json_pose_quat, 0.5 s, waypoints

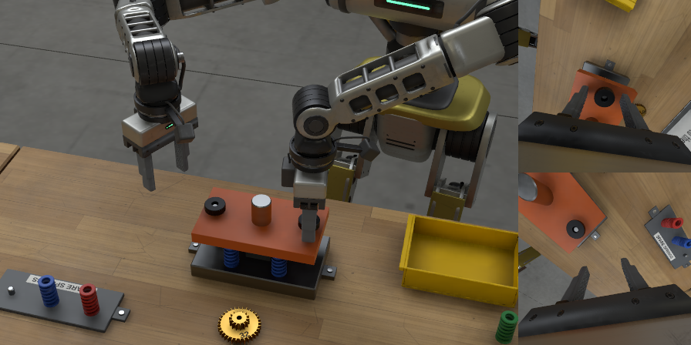R 483 -276 164, 0 0 -100, 93 -36 0, 58. L 448 -41 117, 0 0 -100, 96 29 0, 58. Base. Camera 1308 252 972, -70 -31 -64, -40 92 -1
{"right": {"position": [0.483, -0.276, 0.164], "rotation": [0.000, 0.826, 0.564, -0.002], "gripper": 0.058}, "left": {"position": [0.448, -0.041, 0.117], "rotation": [0.002, -0.597, -0.803, -0.001], "gripper": 0.058}, "base": [0.000, 0.000, 0.000]}

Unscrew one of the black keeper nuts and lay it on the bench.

{"right": {"rotation": [0.000, 0.825, 0.565, -0.002]}, "left": {"position": [0.449, -0.042, 0.118], "rotation": [-0.001, -0.889, -0.457, 0.001]}}
